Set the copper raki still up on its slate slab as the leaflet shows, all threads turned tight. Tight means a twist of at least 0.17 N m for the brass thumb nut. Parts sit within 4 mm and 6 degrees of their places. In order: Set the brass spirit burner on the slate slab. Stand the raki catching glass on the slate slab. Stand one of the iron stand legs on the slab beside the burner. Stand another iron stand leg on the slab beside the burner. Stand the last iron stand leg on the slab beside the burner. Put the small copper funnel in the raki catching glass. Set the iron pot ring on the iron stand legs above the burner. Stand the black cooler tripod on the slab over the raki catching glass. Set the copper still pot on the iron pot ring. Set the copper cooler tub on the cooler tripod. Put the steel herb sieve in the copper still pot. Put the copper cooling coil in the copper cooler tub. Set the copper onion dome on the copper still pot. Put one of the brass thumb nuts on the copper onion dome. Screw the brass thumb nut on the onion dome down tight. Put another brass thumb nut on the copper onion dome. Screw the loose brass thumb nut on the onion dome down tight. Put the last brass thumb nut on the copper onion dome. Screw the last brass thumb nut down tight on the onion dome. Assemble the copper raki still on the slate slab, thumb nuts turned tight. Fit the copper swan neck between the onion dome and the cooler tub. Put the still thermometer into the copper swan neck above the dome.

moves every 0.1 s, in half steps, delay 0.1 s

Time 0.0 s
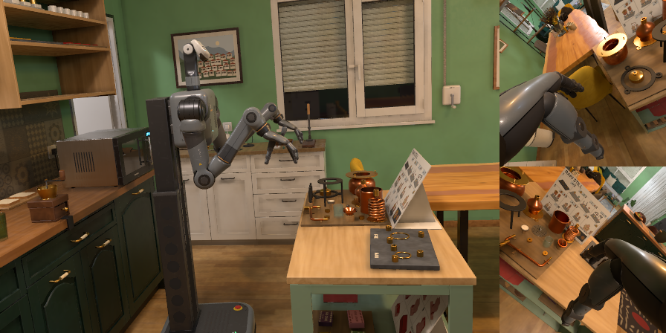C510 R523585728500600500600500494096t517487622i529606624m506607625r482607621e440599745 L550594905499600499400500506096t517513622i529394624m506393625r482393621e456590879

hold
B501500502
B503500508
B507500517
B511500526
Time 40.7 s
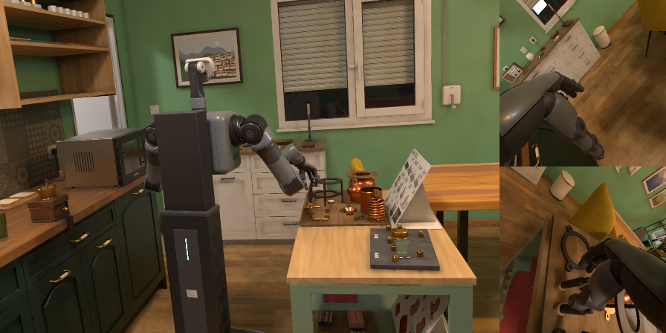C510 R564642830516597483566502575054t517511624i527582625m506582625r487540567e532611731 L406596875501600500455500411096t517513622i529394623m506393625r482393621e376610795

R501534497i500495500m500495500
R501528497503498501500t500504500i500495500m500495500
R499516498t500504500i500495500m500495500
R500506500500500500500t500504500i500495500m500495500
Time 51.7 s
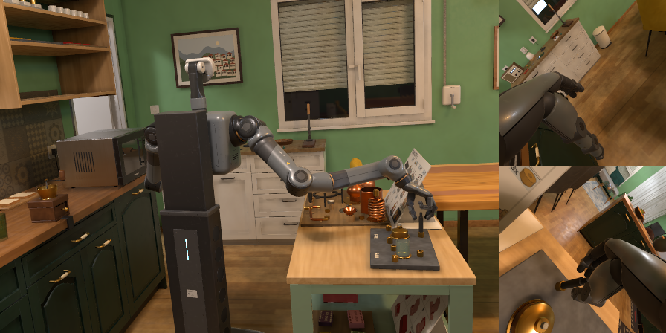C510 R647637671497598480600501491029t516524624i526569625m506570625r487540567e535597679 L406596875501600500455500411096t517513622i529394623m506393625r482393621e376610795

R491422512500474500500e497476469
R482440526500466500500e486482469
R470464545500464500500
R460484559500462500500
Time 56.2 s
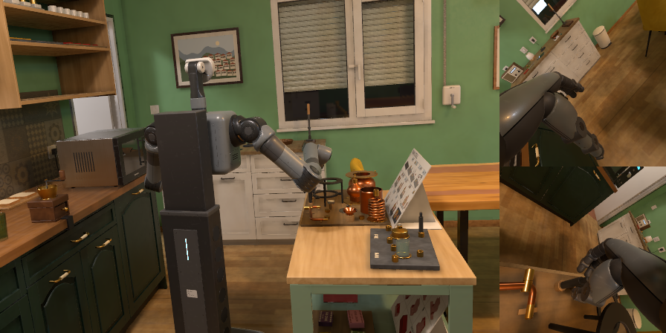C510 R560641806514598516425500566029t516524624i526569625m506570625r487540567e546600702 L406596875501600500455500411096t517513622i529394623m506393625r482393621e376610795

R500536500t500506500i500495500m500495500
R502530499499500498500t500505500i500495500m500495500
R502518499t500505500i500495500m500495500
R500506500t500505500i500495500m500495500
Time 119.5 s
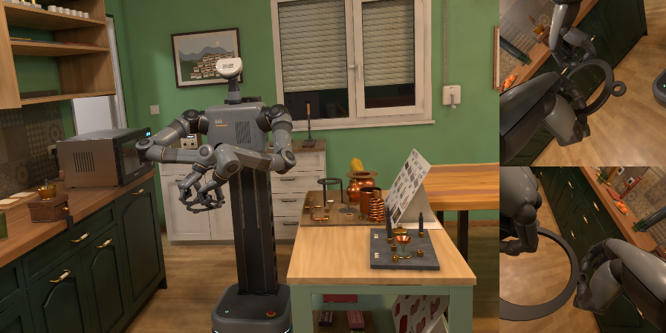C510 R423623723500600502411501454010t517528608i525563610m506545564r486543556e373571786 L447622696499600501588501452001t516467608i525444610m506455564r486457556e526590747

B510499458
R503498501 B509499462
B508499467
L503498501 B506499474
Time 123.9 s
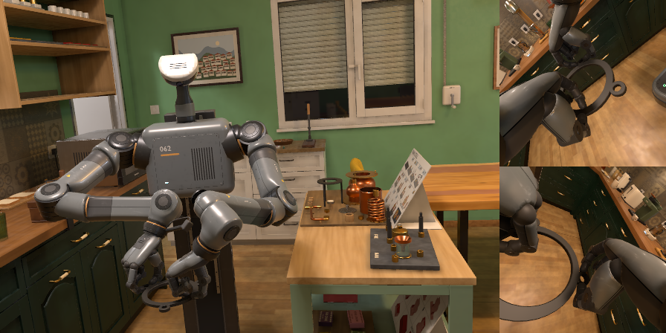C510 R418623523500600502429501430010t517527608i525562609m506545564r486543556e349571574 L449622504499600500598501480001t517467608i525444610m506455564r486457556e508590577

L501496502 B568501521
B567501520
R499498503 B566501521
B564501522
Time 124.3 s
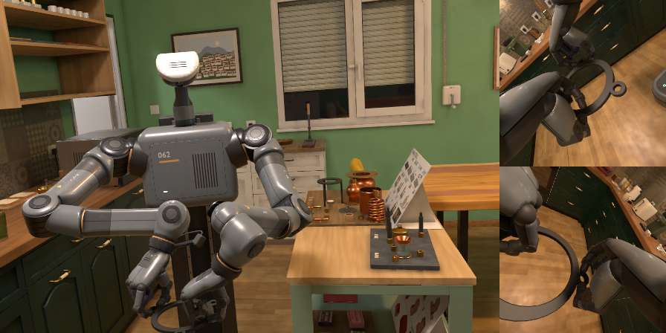C510 R429623493500600502434501425010t517527608i525562609m506545564r486543556e357571538 L461622476499600500599501487001t517467608i525444610m506455564r486457556e515590553

B561501520
B559501519
B558501519
B556501519
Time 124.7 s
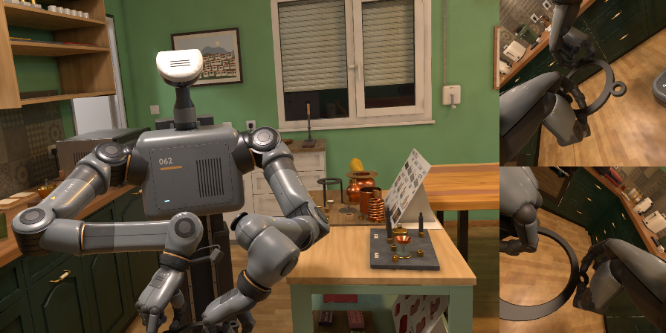C510 R441623466500600502439501421010t517527608i525562609m506545564r486543556e366571506 L474622451499600500600501493001t517467608i525444610m506455564r486457556e523590531

R498498501 L500498500 B552501518
B549501517
B547500515
B545500514
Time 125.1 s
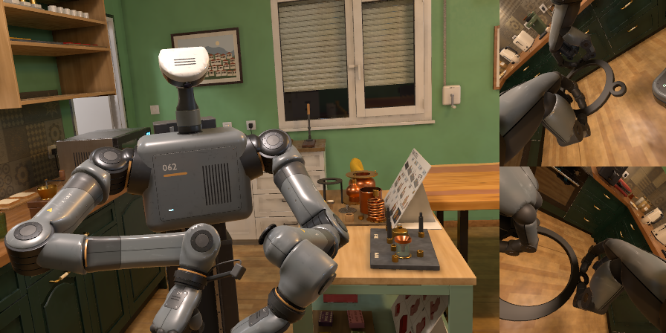C510 R453623444499600502444501417010t517527608i525562609m506545564r486543556e376571479 L487622431499600500600501499001t517467608i525444610m506455564r486457556e531590513

B541500514
B538500515
B535500513
B532500512
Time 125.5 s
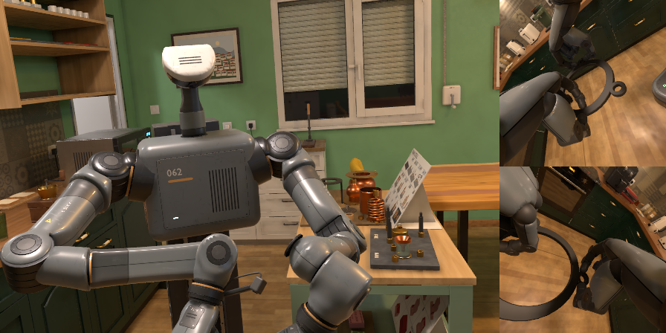C510 R461623428499600502447501415010t517527608i525562609m506545564r486543556e384571459 L495622417499600500600501502001t517467608i525444610m506455564r486457556e538590499

B528500511
Lt507485493i499517486 B525500509
B521500508
B517500507
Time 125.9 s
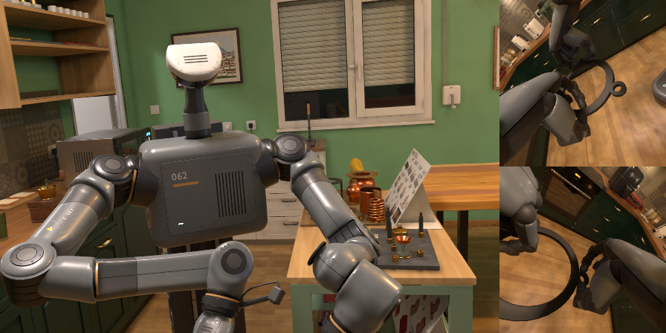C510 R469623416499600502449501414010t517527608i525562609m506545564r486543556e391571444 L504622405499600500600501506001t517467608i525444610m506455564r486457556e543590489

B514500506
B510500505
B506500503
hold
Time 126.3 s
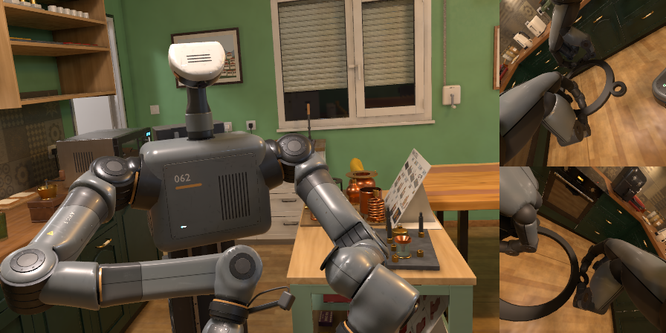C510 R472623411499600502451501413010t517527608i525562609m506545564r486543556e394571437 L507622401499600500600501507001t517467608i525444610m506455564r486457556e545590485

B501500503
B502500507
B503500513
B504500519
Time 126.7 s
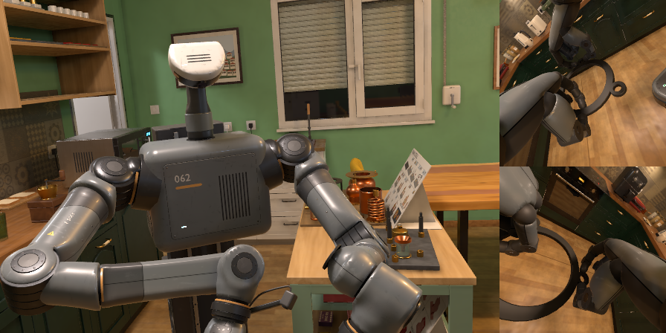C510 R474623410499600501452501412010t517527608i525562609m506545564r486543556e395571436 L509622401499600500600501508001t517467608i525444610m506455564r486457556e546590484

B506500524
L503498501 B507500529
R501498502 B508500533
L503498501 B509500537
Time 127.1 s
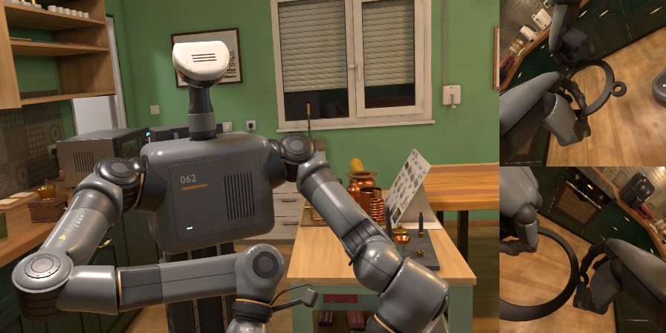C510 R485623409499600502458501409010t517527608i525562609m506545564r486543556e403571430 L520622403499600500599501516001t517467608i525444610m506455564r486457556e551590488

L503498501500498500500 B510500542
B511501546
B512501551
R501500502 L503498503 B513501555
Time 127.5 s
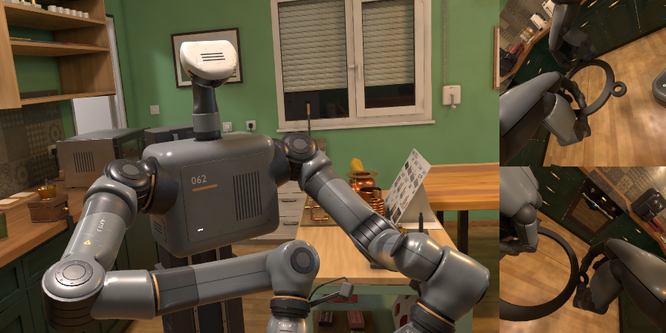C510 R503623410499600501471501404010t517527608i525562609m506545564r486543556e419571420 L539622408499600500596501529001t517467608i525444610m506455564r486457556e558590496

B514501559
R501498502 B515501562
B516501566
B517501569
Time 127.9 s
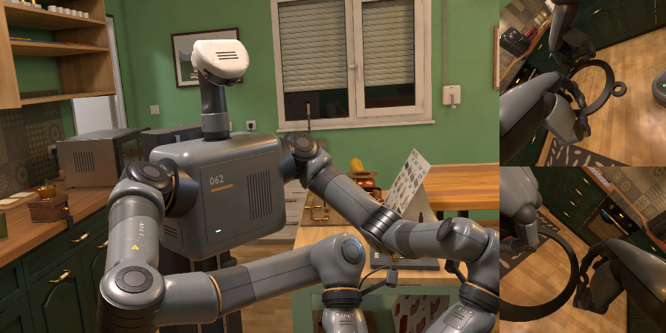C510 R525623413499600501486501401010t517527608i525562609m506545564r486543556e443571409 L561622417499600500590501543001t517467608i525444610m506455564r486457556e566590509

R501498502500500500500 B518501572
B518501575
B518502578
B519502581
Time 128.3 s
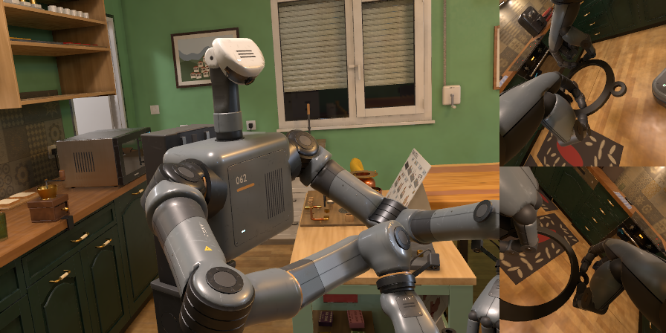C510 R558623425499600501511501401010t517527608i525562609m506545564r486543556e474571402 L591622438499600500577501564001t517467608i525444610m506455564r486457556e573590526

R499498503 B520502581
L501498502 B520502582
B520502584
B521502585
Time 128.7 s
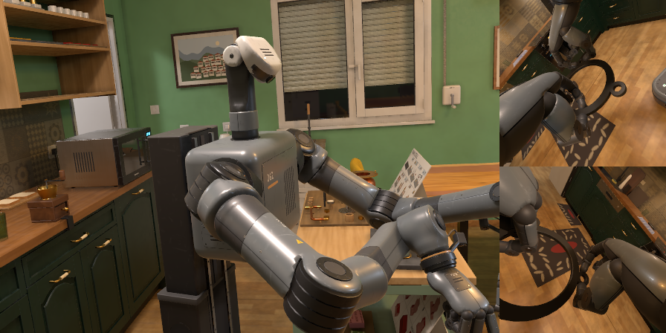C510 R587623446498600501535501406010t517527608i525562609m506545564r486543556e511571402 L616622466499600499559501581001t517467608i525444610m506455564r486457556e577590547

L499496503500498500500 B521502585
B521502586
B520502587
B520502586
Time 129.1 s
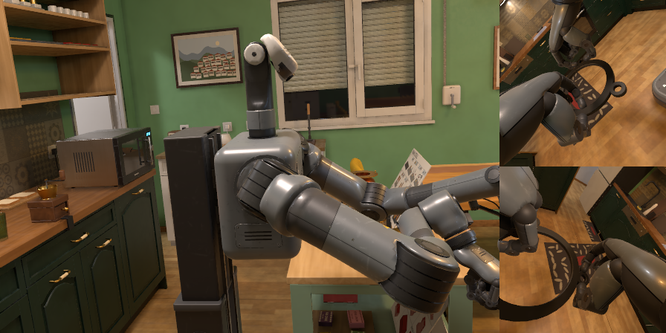C510 R610623474498600500558501419010t517527608i525562609m506545564r486543556e549571412 L634622501499600499535501594001t517467608i525444610m506455564r486457556e575590569

B521502586
B521502585
B520502584
B519502582
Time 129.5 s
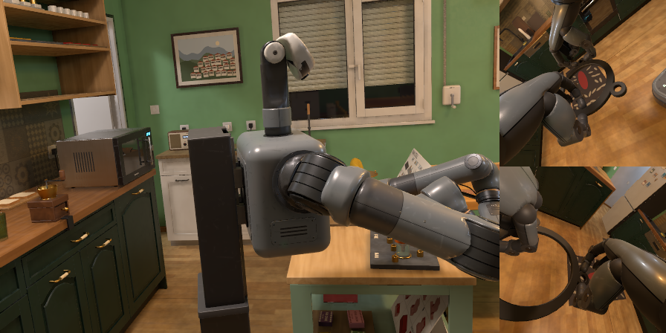C510 R626623507498600500577501436010t517527608i525562609m506545564r486543556e583571432 L642622540499600499510501599001t517467608i525444610m506455564r486457556e567590590

B519502580
B519502578
B518502576
B517502573
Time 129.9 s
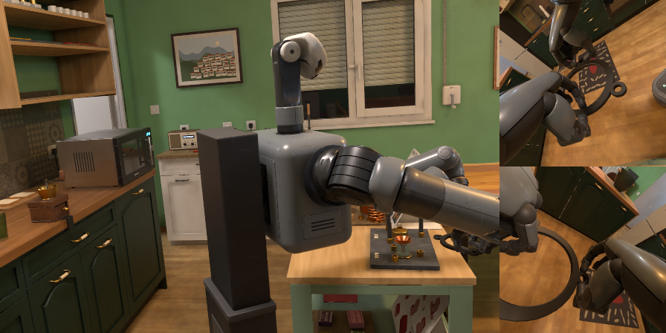C510 R632623541498600499590501457010t517527608i525562609m506545564r486543556e609571457 L640622576500600499486501599001t517467608i525444610m506455564r486457556e555590607

B517502570
B516502567
B515502563
B514502559
